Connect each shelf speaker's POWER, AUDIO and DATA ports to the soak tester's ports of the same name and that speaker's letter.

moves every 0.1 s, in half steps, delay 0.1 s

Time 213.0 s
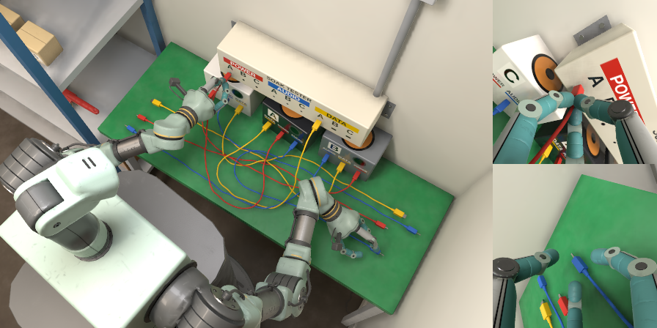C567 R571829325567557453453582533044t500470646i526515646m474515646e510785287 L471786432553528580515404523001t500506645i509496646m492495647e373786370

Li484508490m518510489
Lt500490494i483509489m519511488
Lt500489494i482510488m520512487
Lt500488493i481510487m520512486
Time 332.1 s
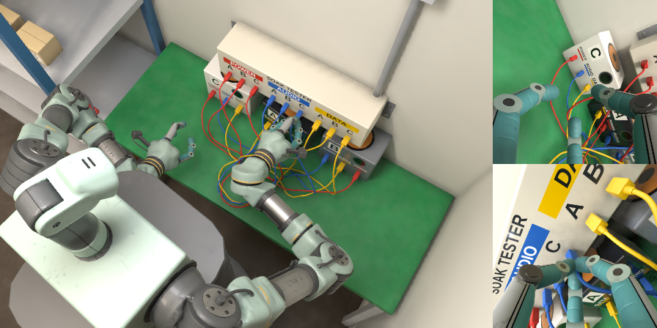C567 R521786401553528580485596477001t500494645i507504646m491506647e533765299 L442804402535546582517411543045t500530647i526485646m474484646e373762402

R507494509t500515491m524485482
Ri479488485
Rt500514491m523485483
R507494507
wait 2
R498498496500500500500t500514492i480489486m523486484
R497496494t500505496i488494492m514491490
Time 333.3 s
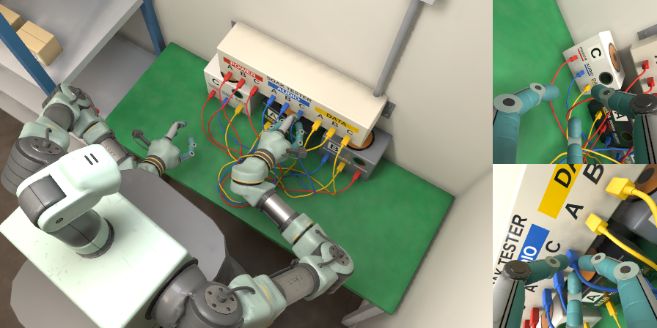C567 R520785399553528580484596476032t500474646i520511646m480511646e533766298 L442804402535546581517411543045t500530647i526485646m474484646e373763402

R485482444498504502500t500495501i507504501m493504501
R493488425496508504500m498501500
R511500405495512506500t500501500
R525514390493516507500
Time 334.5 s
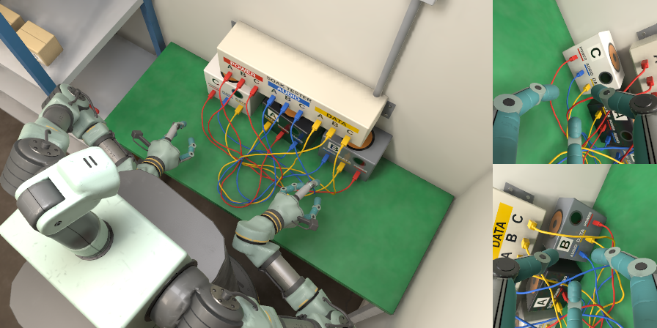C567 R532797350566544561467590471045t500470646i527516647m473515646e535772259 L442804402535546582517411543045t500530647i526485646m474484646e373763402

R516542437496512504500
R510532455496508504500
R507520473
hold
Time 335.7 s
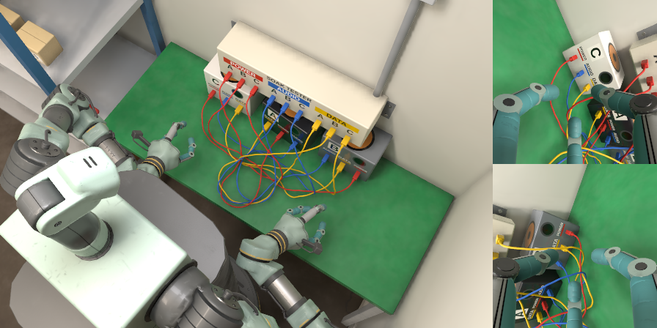C567 R534804341569547555463588471045t500470646i527516647m473515646e534771251 L442804402535546582517411543045t500530647i526485646m474484646e373763402

done
